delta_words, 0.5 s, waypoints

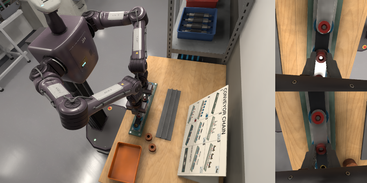R -100 872 471, 0 100 0, 95 0 -30, 21. L -62 872 591, 0 100 0, -95 0 31, 21. Base. Camera 944, -10 80 59, 99 12 0

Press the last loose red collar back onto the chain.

R down 5 tipaway 0 close 21 L down 5 away 1 tipaway 0 close 21 B500500500
